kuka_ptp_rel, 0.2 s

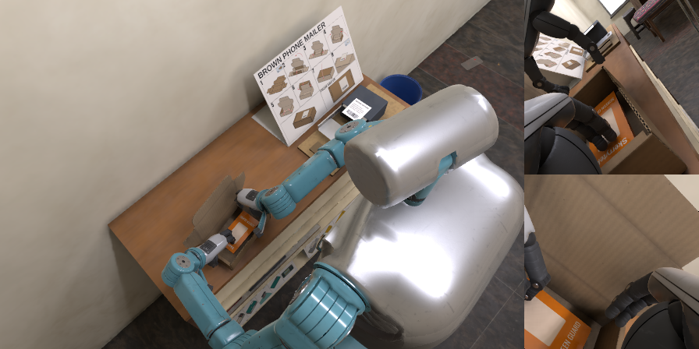R joints 47 1 -83 91 7 -92 84, 394 74 91, 0 0 -100, 100 -1 0, 67, tips 16 2 124, 21 84 125, 4 84 125. L joints 13 29 -15 84 76 -77 -79, 390 214 32, 2 -15 -99, -12 98 -15, 65, tips 15 -7 124, 21 -87 125, 4 -86 125. Torso joints 446. Base. Camera 1 367 1223, 35 -32 -88, -75 -66 -6

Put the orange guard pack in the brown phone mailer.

R: PTP_REL {A1 -0.01, A2 0.03, A3 0.00, A4 0.05, A5 0.00, A6 -0.01, A7 0.01}
R: GRIP(60.5)
R: SET_thumb({thumb_x -0.1, thumb_y 1.9, thumb_z 0.8})
L: GRIP(64.2)
